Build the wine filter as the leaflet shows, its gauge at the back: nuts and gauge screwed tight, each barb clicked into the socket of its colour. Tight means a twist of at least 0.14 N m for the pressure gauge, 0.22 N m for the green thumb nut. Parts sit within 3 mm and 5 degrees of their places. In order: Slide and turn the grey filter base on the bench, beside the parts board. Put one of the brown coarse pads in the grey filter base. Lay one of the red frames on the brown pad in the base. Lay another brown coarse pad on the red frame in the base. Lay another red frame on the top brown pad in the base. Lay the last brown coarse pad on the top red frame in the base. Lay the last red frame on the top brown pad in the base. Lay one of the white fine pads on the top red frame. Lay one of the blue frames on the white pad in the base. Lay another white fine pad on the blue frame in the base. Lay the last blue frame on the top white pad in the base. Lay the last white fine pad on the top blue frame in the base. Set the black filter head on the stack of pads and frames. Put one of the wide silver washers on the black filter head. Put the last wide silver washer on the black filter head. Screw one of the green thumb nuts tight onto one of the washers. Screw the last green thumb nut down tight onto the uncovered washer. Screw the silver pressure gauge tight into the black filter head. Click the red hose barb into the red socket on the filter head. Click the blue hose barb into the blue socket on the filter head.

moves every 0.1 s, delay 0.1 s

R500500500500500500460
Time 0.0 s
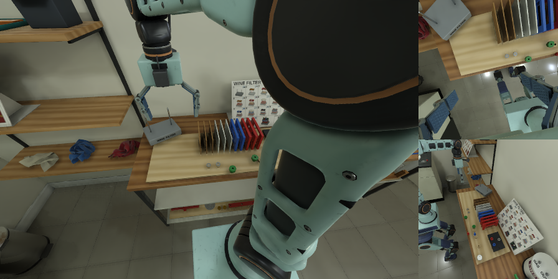C546 R472566345500600500599500513138e522495273

R499502505500499500460
R496505512501498501460
R491511524502496501460
R487517536504494502460
R484523544505493502460
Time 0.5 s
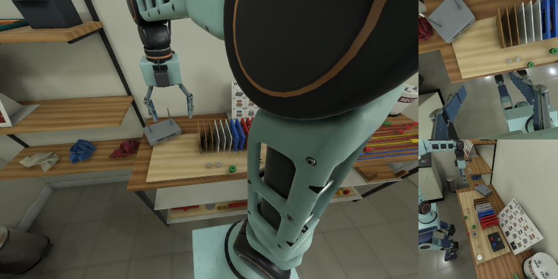C546 R468570355499600503598501519092e515497279

R483526548505492503460
R483528549505492503460
R483530549505492503473
R483532547505492503500
R484534546506492503500
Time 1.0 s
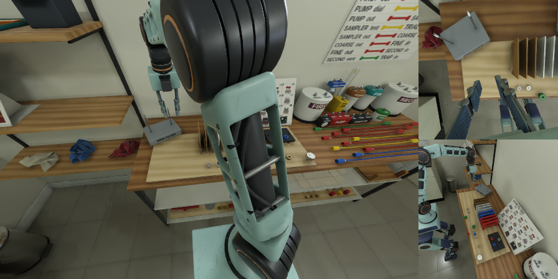C546 R459586381494599510594503534036e502505296

R484535545506492503500
R484536544505493503500
R484537544505493503500
R484538543506493503500
R485538541505493503500
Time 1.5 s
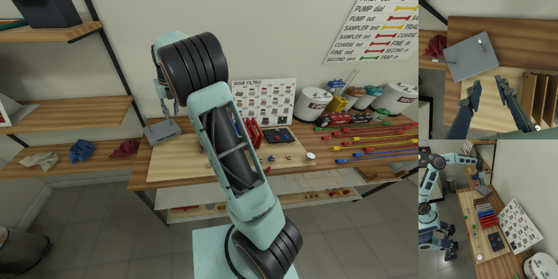C546 R450606405488598516588503547036e493520314

R486536538505494503500
R489530531504495502500
R492520520503496502500
R496510510
R498504504
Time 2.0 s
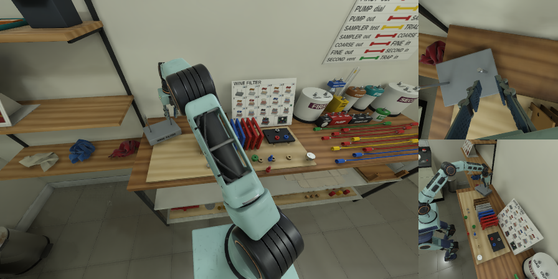C546 R445620418484597519584503555036e491533326

hold
hold
hold
R498503502501500500500
R495506504
R492511507
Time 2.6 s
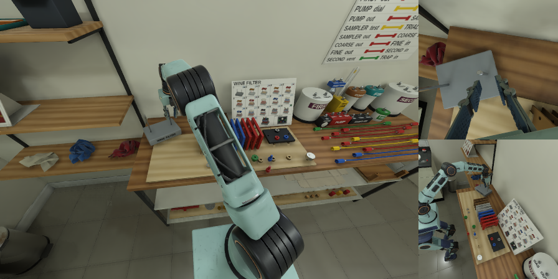C546 R444621420483596521584503554036e490534327

R491514509500499500500
R491515510
R493513510
R495510508501500500500
R496508505
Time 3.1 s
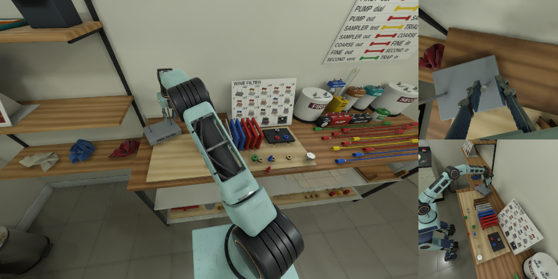C546 R440627424483596521583503555036e488544332

hold
hold
hold
R500500500500500500464
hold
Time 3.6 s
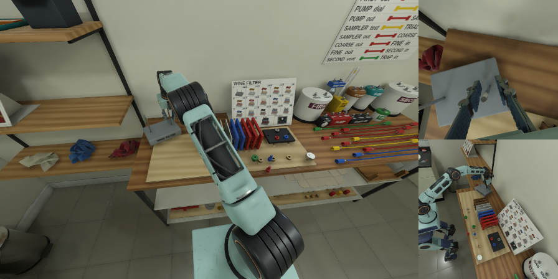C546 R439629425483596521583502555036e488545332

hold
hold
hold
hold
hold
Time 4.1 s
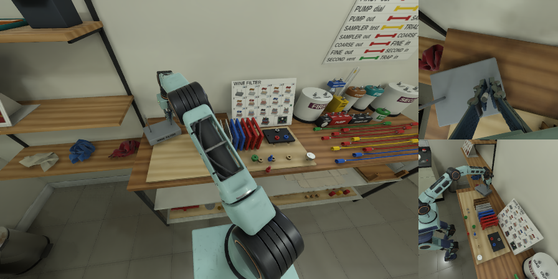C546 R439629425483596521583502555007e488545332

hold
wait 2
R500498501
R500495501501500501500
R500492501502500501500
R501487501503500501500
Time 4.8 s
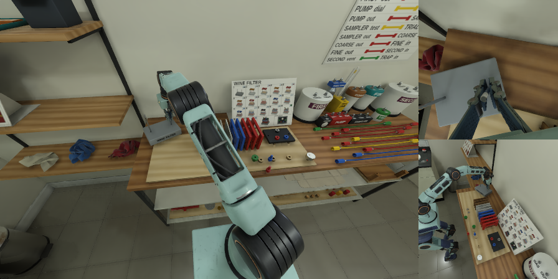C546 R439629425483596522583502555007e488544331

R501484500503500501500
R501480500504500502500
R502479501e500488492
R501479502
R501480503502500503500
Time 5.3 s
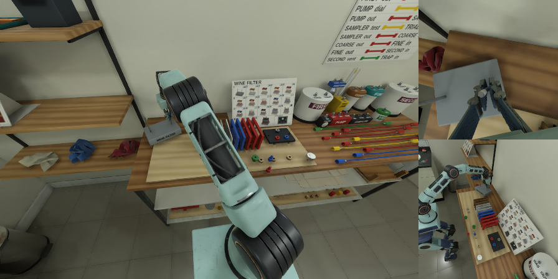C546 R440627424484596525583499556007e487541328

hold
hold
hold
R501479503
R501477503501501505500
R500473503500501506500
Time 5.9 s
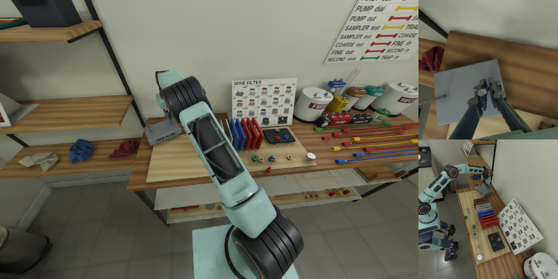C546 R440627424484595526583499556008e487540327

R499470502499501507500
R499469501499501508500
R499470499497500509500
R499474498496500509500
R499477499496501508500
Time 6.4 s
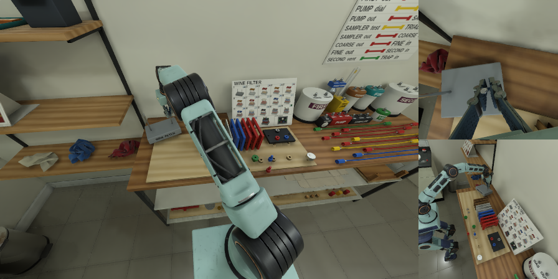C546 R440621425481595526583501556008e489538327

hold
hold
hold
hold
R501485496499501505500
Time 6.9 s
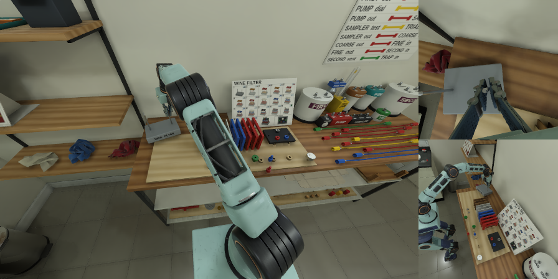C546 R439620425480595525583503556008e489538328

R501485495500500502500
R501484492500500499500
R501484490501500497500
R502485489502501496500
R504485488502502495500
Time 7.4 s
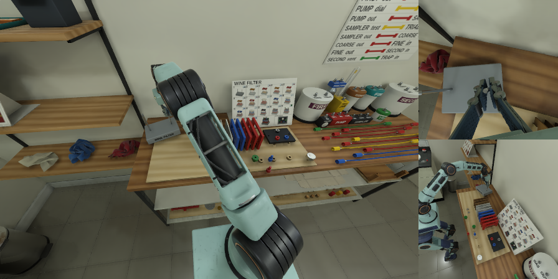C546 R439618422487594531583494556007e486534322

R506487488501503496500
R509488487500505497500
R510482486500506497500
R511482486501507498500
R512483487501507499500
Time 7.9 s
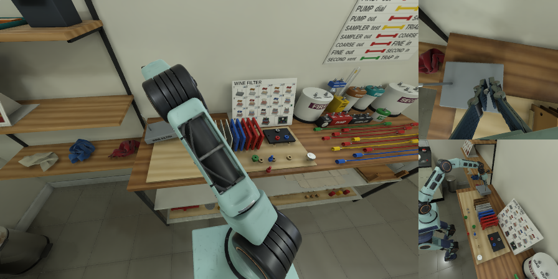C546 R441615416496594534587487547007e483529315

R511486487500507501500
R511487487499508501500
R512487486499508501500
R512486486499507500500
R511486486500507500500
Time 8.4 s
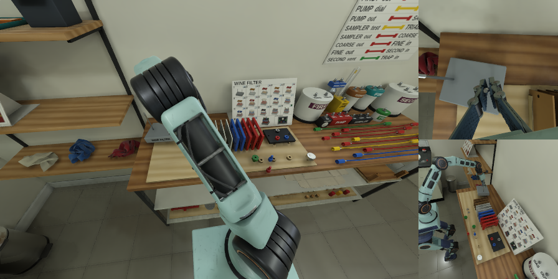C546 R445615409500594533593488535007e482525309

R510488486500507500500
R509489485500507501500
R510488486501507500500
R511488486501507499500
R509489485501507499500
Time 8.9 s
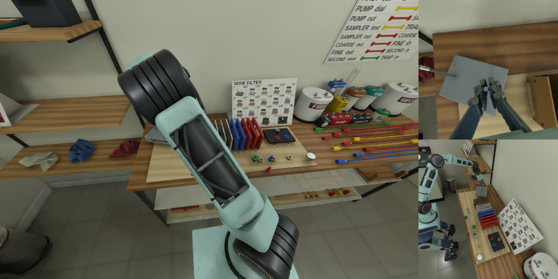C546 R448614403503594534597489522007e482521303

R508490484501507500500
R508490484501508500500
R509490485500508499500
R508491488500506498500
R506492491500504499500
